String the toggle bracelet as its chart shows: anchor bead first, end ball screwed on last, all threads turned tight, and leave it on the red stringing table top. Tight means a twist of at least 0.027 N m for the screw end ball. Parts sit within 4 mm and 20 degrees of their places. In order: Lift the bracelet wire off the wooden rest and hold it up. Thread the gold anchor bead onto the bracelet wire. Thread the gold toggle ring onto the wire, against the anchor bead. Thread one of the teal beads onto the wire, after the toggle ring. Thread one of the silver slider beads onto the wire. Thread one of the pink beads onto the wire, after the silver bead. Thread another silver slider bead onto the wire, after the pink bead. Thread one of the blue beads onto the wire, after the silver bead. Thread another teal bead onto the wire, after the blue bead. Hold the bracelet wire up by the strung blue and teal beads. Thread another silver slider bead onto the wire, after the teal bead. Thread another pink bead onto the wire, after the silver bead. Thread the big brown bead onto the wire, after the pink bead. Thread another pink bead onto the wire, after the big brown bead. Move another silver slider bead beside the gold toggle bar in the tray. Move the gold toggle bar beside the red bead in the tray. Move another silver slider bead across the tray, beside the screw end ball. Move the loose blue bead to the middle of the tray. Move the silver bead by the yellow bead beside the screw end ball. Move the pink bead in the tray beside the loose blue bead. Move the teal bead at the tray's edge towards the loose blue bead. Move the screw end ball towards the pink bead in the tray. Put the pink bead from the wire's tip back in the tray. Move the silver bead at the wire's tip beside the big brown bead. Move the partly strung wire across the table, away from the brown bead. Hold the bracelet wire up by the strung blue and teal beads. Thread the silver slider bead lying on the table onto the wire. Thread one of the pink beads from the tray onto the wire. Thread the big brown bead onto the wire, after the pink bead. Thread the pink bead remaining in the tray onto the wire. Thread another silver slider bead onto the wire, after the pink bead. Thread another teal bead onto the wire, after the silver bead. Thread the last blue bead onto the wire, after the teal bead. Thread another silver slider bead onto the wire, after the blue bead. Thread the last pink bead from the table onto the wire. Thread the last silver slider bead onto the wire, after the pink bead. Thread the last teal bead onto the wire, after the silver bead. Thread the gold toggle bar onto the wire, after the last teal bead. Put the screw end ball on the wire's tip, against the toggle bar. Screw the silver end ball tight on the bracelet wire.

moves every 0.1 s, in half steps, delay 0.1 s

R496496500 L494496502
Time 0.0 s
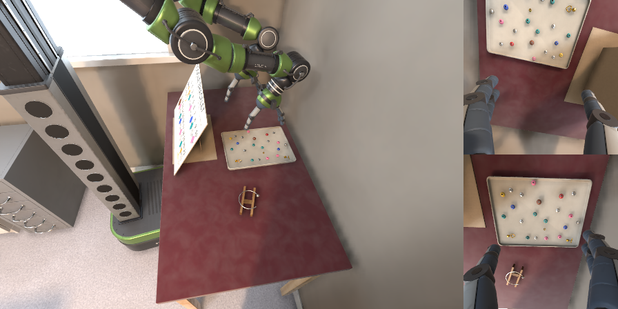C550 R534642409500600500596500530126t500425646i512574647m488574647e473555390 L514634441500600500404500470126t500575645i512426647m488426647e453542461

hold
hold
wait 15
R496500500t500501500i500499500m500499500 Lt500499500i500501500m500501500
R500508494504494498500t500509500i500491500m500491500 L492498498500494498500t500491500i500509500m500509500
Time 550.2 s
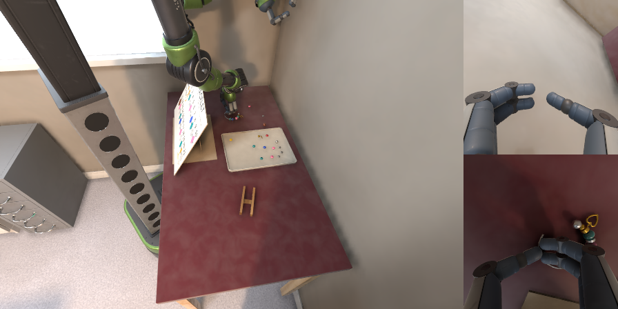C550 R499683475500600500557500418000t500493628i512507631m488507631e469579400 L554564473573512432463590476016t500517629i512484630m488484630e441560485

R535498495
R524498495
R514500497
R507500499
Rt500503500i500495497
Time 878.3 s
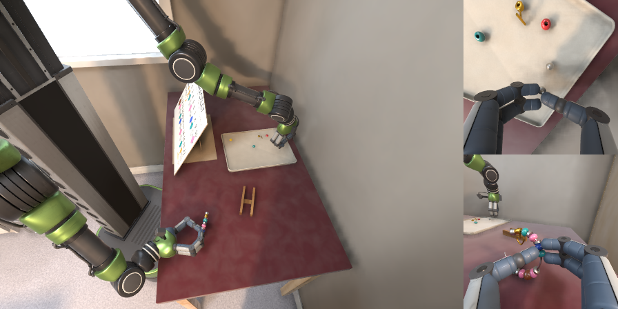C550 R481669311596496529528481406004t500489629i512509630m488510630e393596306 L558675411498600498584503554000t500509629i512490631m488494629e466583413

hold
R498500501
R498500504
R499500506
R499498508
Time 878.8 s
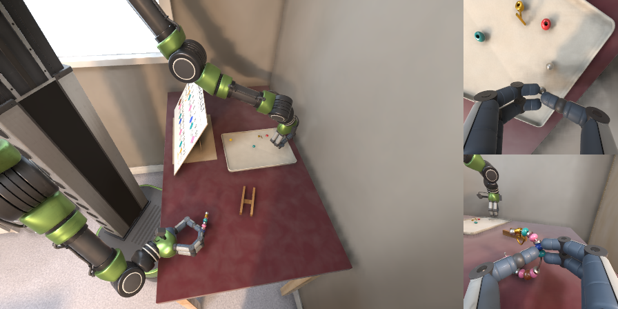C550 R481669311596496529528481406004t500489629i512509630m488511630e393596306 L558675411498600498584503554000t500509629i512490631m488494629e466583413

R499498508
R499498508
hold
hold
hold
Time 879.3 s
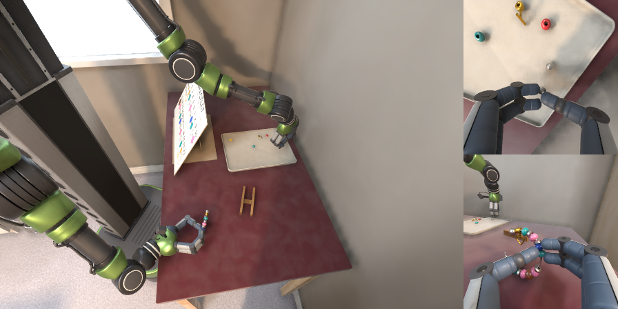C550 R481669313596496529528481406004t500489629i512509630m488511630e392596307 L558675411498600498584503554000t500509629i512490631m488494629e466583413

hold
hold
hold
hold
hold
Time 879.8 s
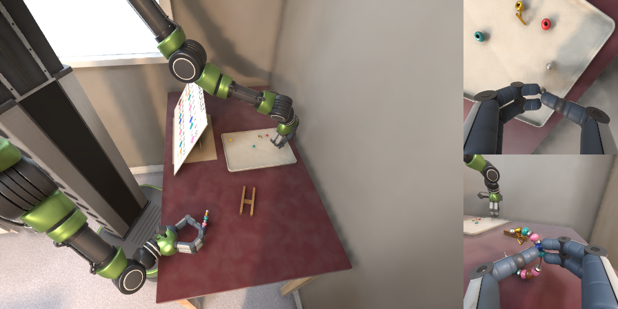C550 R481669313596496529528481406004t500489629i512509630m488510630e392596307 L558675411498600498584503554000t500509629i512490631m488494629e466583413

Lt500499500i500505497
hold
hold
hold
hold
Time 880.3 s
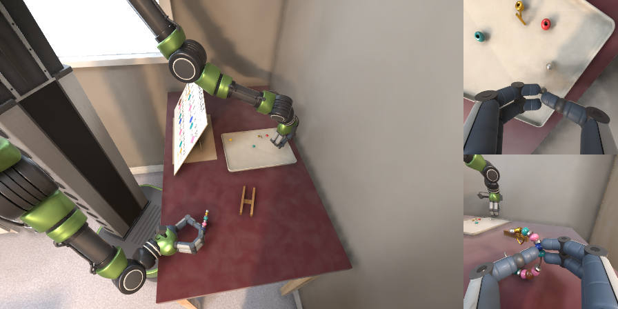C550 R481669313596496529528481406004t500489629i512509630m488510630e392596307 L558675411498600498584503554000t500509629i512491631m488494629e466583413

Lt500497499m500501500
hold
hold
hold
hold
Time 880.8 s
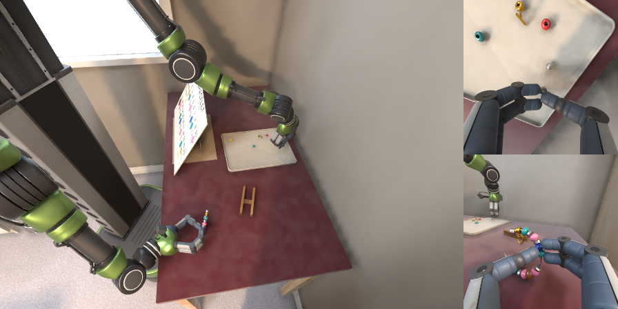C550 R481669313596496529528481406004t500489629i512509630m488510630e392596307 L558675411498600498584503554000t500509629i512491631m488495629e466583413

hold
hold
hold
hold
hold
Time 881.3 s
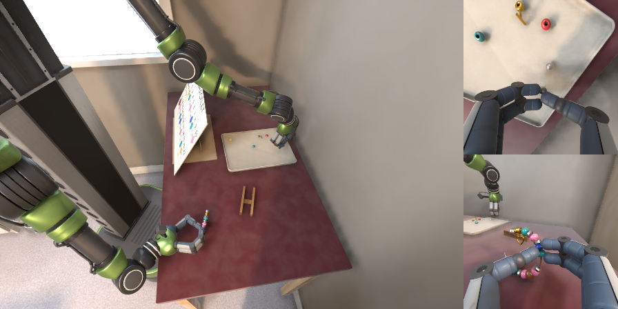C550 R481669313596496529528481406004t500489629i512509630m488510630e392596307 L558675411498600498584503554000t500509630i512491631m488495629e466583413

hold
hold
hold
hold
hold
